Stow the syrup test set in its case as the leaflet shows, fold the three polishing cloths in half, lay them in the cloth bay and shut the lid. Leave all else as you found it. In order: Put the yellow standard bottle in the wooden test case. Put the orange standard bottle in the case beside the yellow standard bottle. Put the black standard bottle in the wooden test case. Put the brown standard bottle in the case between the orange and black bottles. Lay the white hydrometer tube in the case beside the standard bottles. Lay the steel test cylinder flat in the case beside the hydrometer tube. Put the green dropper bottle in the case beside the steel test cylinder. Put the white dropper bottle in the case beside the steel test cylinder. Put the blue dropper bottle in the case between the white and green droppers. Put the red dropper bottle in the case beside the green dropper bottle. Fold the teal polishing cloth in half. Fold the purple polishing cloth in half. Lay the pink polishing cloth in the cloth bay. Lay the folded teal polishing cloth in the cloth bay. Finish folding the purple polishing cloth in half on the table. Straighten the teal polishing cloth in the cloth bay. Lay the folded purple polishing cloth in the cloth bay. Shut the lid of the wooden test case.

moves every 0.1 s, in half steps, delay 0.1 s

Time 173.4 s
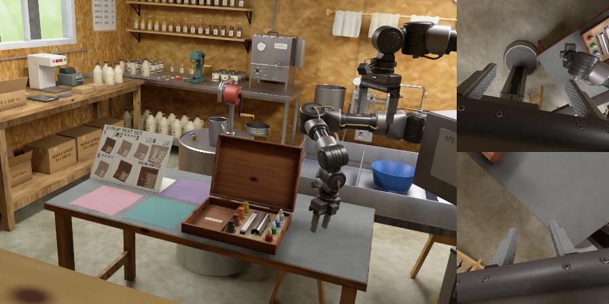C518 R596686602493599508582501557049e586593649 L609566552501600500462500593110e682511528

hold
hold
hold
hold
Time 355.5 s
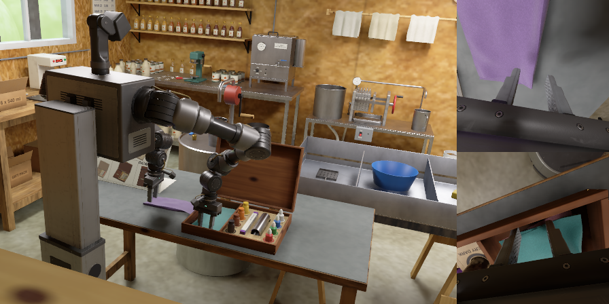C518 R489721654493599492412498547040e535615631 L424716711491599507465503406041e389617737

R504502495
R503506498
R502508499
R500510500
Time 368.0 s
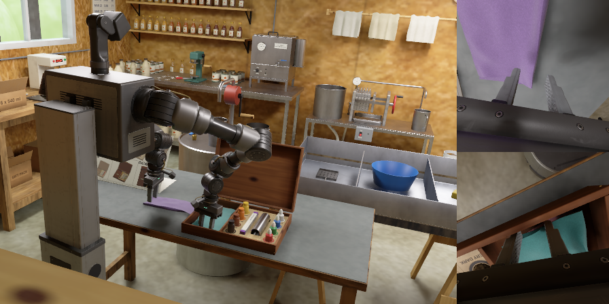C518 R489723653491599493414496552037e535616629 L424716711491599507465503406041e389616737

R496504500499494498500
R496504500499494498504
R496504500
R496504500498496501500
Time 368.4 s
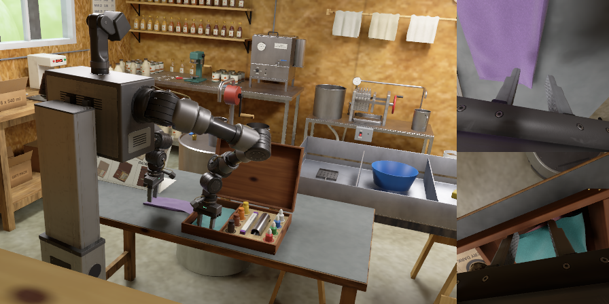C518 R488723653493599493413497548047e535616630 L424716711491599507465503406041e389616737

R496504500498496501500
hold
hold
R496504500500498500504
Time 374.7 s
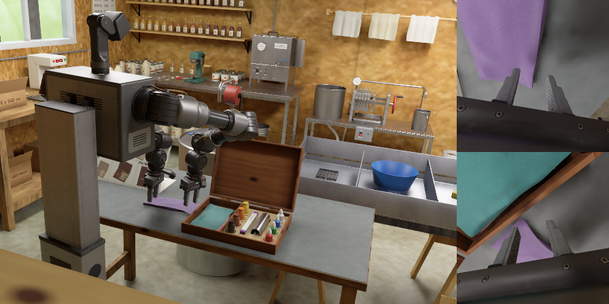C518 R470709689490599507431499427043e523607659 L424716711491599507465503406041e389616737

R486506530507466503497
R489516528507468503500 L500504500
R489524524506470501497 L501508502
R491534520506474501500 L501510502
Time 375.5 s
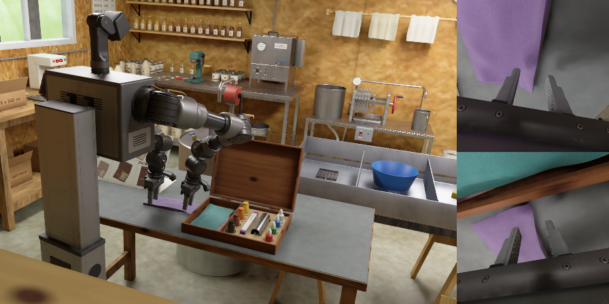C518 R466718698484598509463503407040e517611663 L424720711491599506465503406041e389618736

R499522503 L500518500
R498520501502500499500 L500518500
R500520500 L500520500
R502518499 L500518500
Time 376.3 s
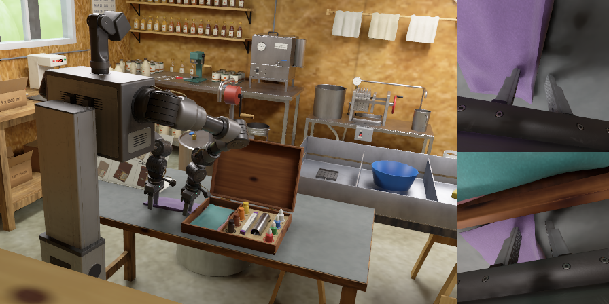C518 R466726698484598510465504406039e515617663 L425726711491599507465503406041e388622734

hold
R500504500
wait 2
R501504502498500501497 L499504503500500500495
R502504503 L500504504
R500504504498500501495 L502504506500500500492
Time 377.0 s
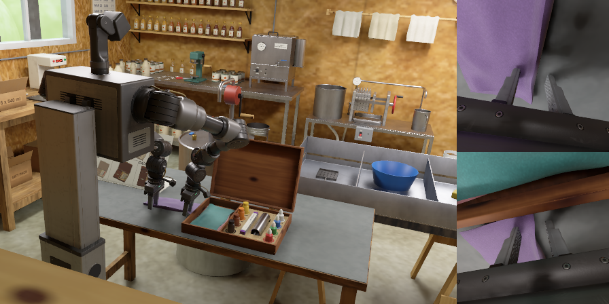C518 R466726699484598510465504406037e515617663 L425726711492599507465504406041e388623734

R500504504498500501492 L502504506500500500492
R500504504 L502504506
R502504503498500501496 L500504504498500501496
R502504506 L502504506
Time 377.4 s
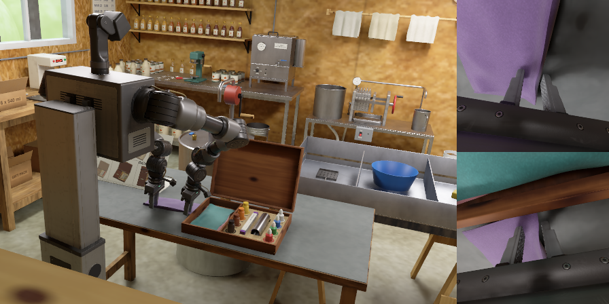C518 R466726699484598510465504406028e514616663 L425726712492599507465504406028e388622734

R503504505500500500495 L502504506498500501495
R502504506 L502504506
R502504503500500500496 L502504506500500500495
R502504506 L502504506
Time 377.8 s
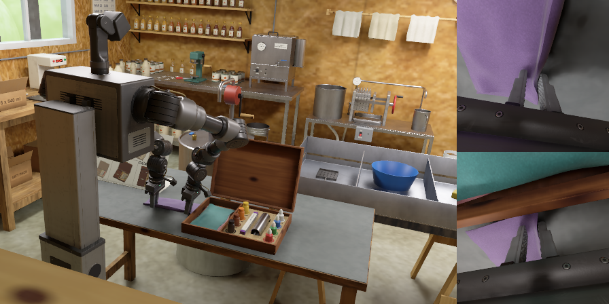C518 R466726700484598510465504406019e514616664 L425726713492599507465503406020e388622734

R503504505498500501496 L500504507500500500495
R503504505 L500504507
R503504505500500500497 L500504507499500503497
R504504507 L501504509
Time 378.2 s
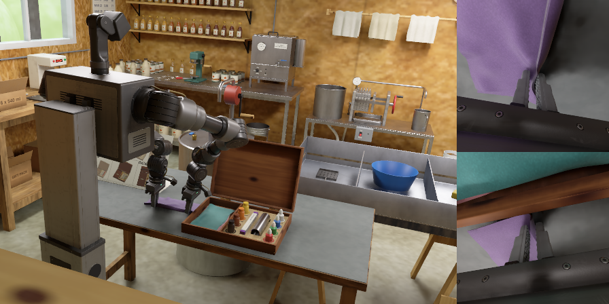C518 R466725701483598510465503406012e514616664 L426726714492599507465504406012e388622734

R504504507500500500497 L500504507501500502497
R506504506 L501504509
R506504506499500498497 L500504507500500500497
L500504507
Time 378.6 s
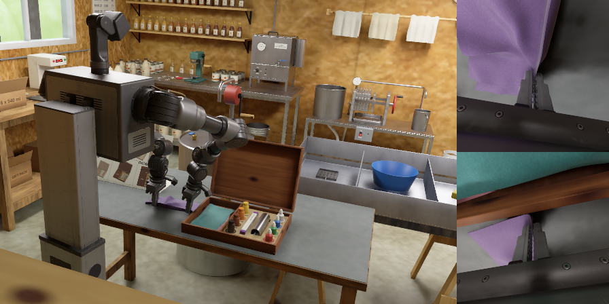C518 R467726702483598510466504406005e514616664 L426726714492599507465504406005e389622734

R505504504
R504504502
hold
hold
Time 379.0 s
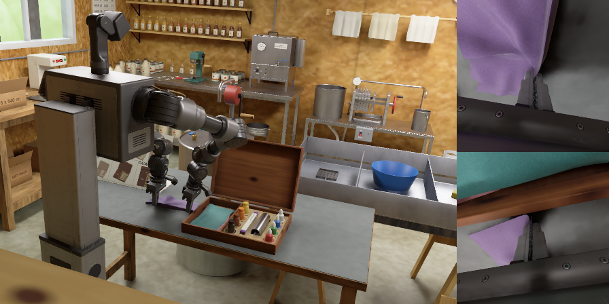C518 R467726703483598510466504406003e513616665 L426726715492599507465504406004e388622734

L496502498501498502517
L494500490501498502531
L490498485
L490494485
L495490489499500498500
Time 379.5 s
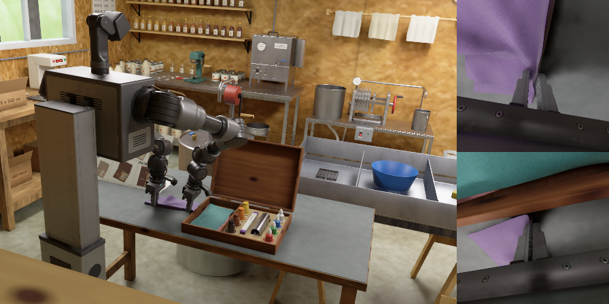C518 R467726703483598510466504406003e513616665 L426726714492599507466504406013e388622734

L499488491498500497500
L497484492496500493500
L496480490497502492500e486484519
L496480490497500492500
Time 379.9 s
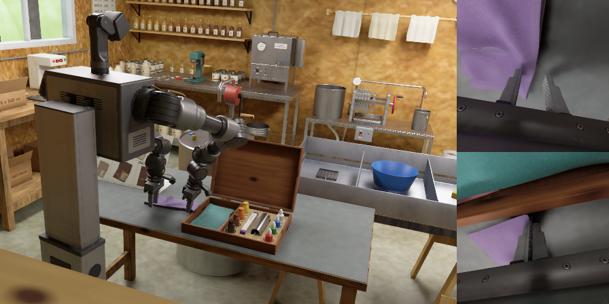C518 R467726703484598510466504406003e513616665 L425724711493600506466504406035e387621736

L497484492498500494500
L500492496498500497500
hold
hold
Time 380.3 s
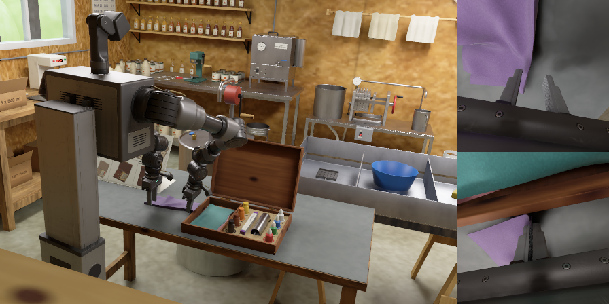C518 R467726703484598510466504406003e513616665 L424720710498600505466504406035e384619739

L503498512502500499496
L504496526503500498492
L507494541505500497500
L510492550507500496492
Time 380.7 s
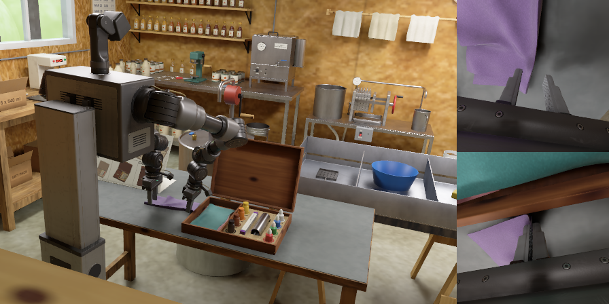C518 R467726703484598510466504406003e513616665 L424720711499600505465505406035e384618739

L511492555508500495492
L510496557508500495492
L511500559508500495492
L511504559508500495494
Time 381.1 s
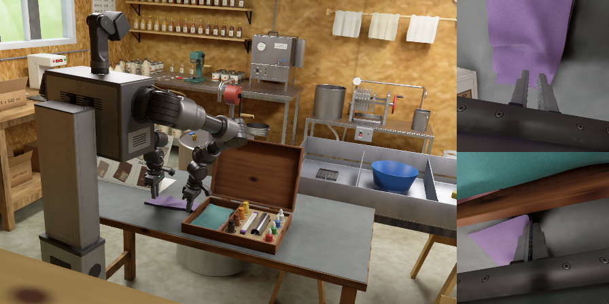C518 R467726703484598510466504406003e513616665 L426718722502599511466511407015e381616742

L511508559508500495496e495490508
L509510558508500495500e493494507
L510510553507500496497e496496505
L507510548508500497500
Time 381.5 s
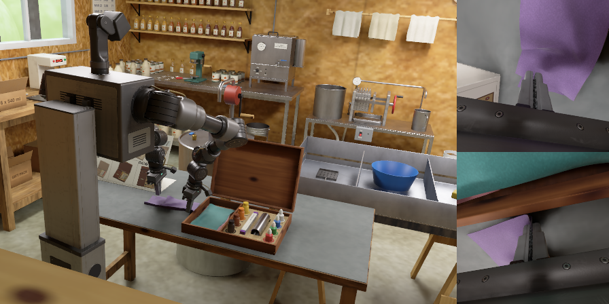C518 R467726703484598510466504406003e513616665 L428719734506599516466517407003e380614744

L506514532
L503518517
L503522505
L501522502
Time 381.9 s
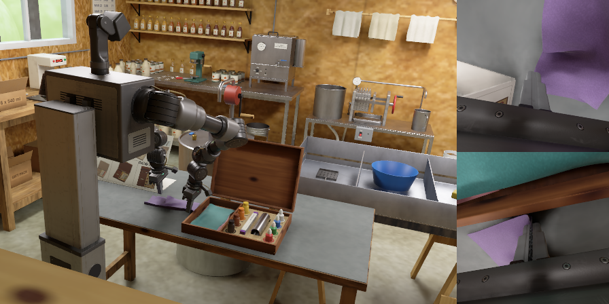C518 R467726703484598510466504406003e513616665 L429722741507598519466521408000e379615743

L500518500
L498512501
L496506500
L492504503
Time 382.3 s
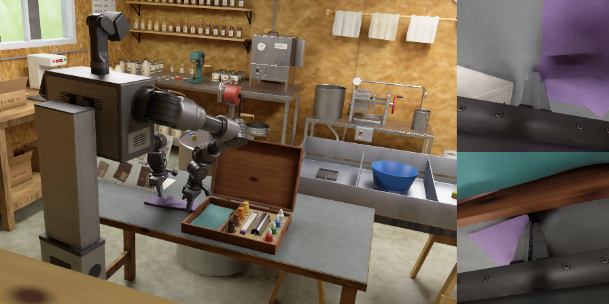C518 R467726703484598510466504406003e513616665 L429725741507598519466521408000e380618742

L489504505
L487504506
L484504505
L484504505
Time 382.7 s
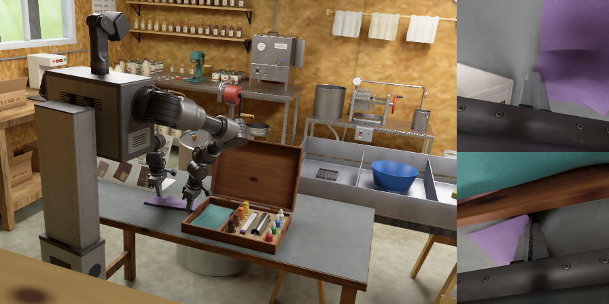C518 R467726703484598510466504406003e513616665 L428726741507598520466521408000e378618743

L484504505500500500500
L484504505
L486504504
L490504504
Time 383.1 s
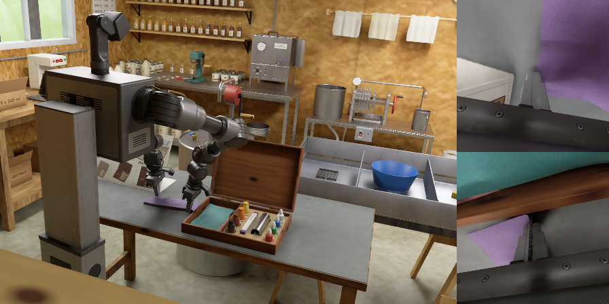C518 R467726703484598510466504406003e513616665 L426726742507598519467521408000e375618745

hold
L497504502
L497504502
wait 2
L497500499
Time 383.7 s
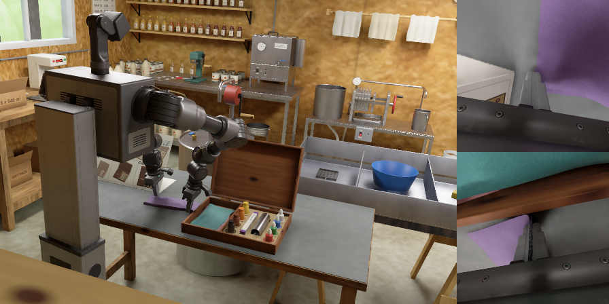C518 R467726703484598510466504406003e513616665 L424726742507598519467521408000e374618745

L499494498
L500486493
L501478487498500501500
L502476473495500503500
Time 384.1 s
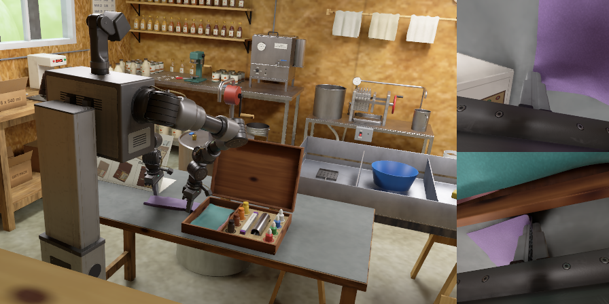C518 R467726703484598510466504406003e513616665 L424724741507598519466521408000e374617745

L502478458492500505517
L503480448490500506500e520488494
L504480446490500506523
L504484443492500505500
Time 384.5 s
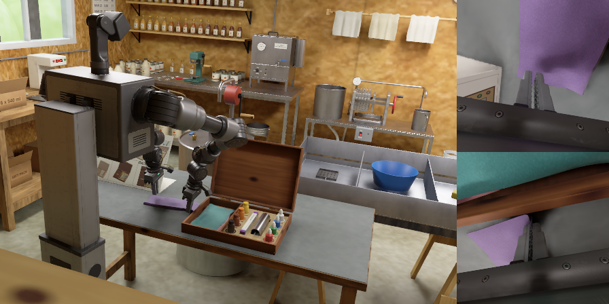C518 R467726703484598510466504406003e513616665 L424719733504599514466515407013e376615745

L501492442492500505508
L500498443492500505500
L500504443493500504505
L500506443493500504500
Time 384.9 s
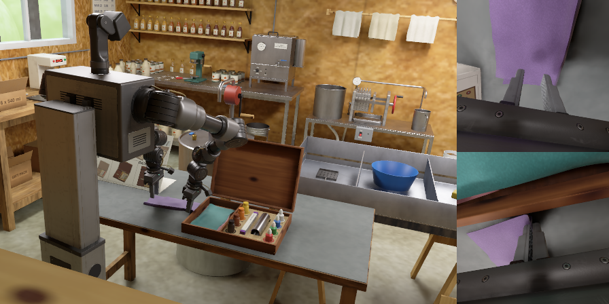C518 R467726703484598510466504406003e513616665 L424718722501600508466508406033e380615743

L501506445495500503503
L501504457495500503500
L500504469
L499502484
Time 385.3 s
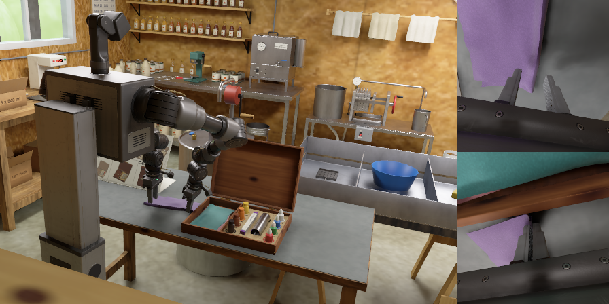C518 R467726703484598510466504406003e513616665 L424719713499600506466505406037e383618740

hold
L500500500
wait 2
L500504500
L500508500e506498498
L500514500
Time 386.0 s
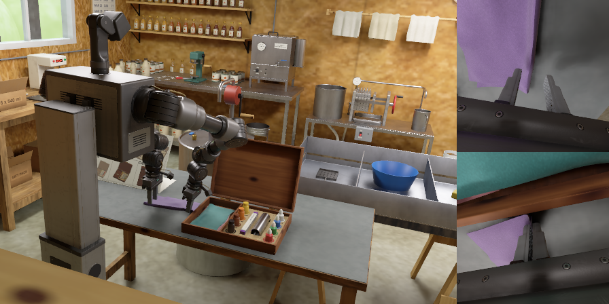C518 R467726703484598510466504406003e513616665 L424719711498600505465504406037e384619739

L503516501
L500518500
L501520502
L500520500
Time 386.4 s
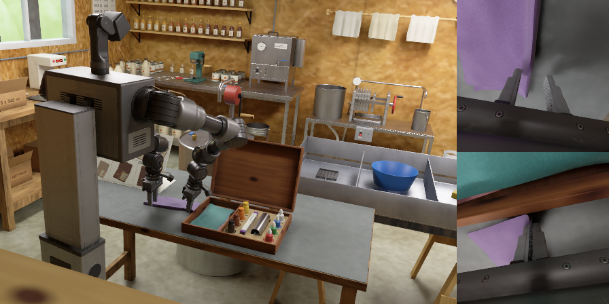C518 R467726703484598510466504406003e513616665 L424722710498600505465504406037e384620738

L500518500
L500514500
L501510502
hold
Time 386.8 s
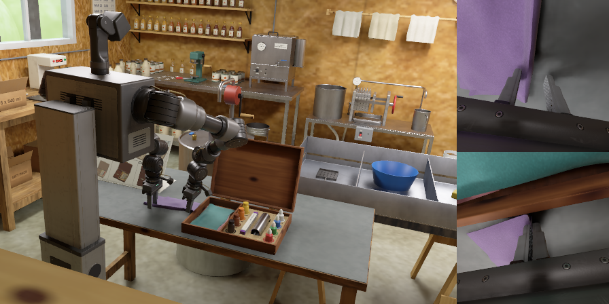C518 R467726703484598510466504406003e513616665 L424725711498600505466504406037e384622737

L500504500
hold
L500502500
hold
L501502502498500501496
hold
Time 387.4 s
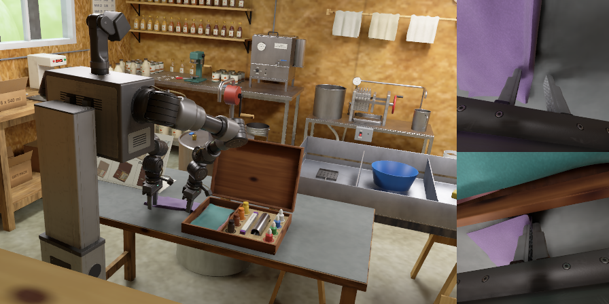C518 R467726703484598510466504406003e513616665 L424726711499600505465504406037e384623737

L502502503498500501492
L500502504
L502502506500500500496
L503502508
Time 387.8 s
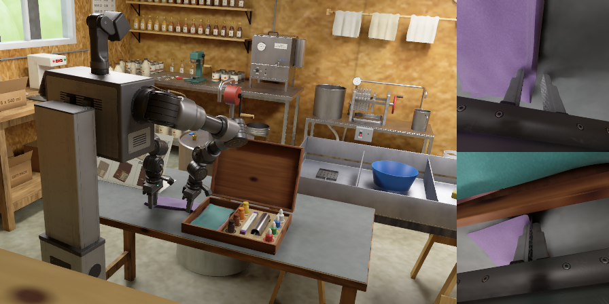C518 R467726703484598510466504406003e513616665 L425726711498600504465503406028e384622737

L502502506500500500496
L502502506
L503502505500500500495
L503502508
